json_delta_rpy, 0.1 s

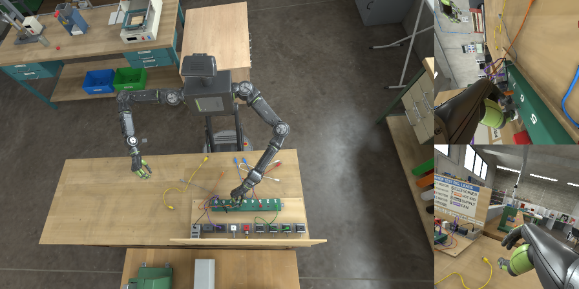R 496 -381 224, 42 45 -79, 88 0 47, 24, tips 15 27 124, 24 66 125, 6 67 125, -10 40 66, -21 39 59. L 654 144 77, 74 -1 -67, 2 100 1, 3, tips 17 -34 124, 16 -59 126, 7 -45 62, -10 -43 55, -22 -42 50. Base. Camera 938 236 1492, -44 -14 -89, -2 99 -15

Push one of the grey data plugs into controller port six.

{"left": {"grip": 0.00}}
